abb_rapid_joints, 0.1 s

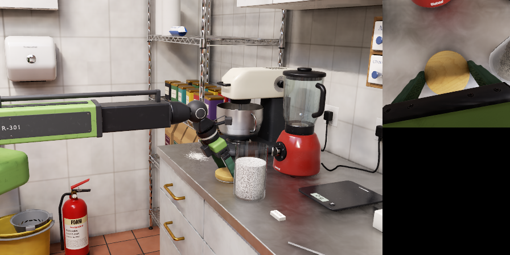R joints -46 190 0 -60 0, 633 603 28, 35 36 -86, 72 -69 0, 98. Torso joints 649. Camera 1018 -654 504, -38 89 -24, 92 39 2
MoveAbsJ [-45.9,189.6,0.2,-59.8,-0.1], vmax, fine, tool0;
g_MoveTo 97.6;
Set_torso [649.3];

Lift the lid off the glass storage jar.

g_MoveTo 109.6;
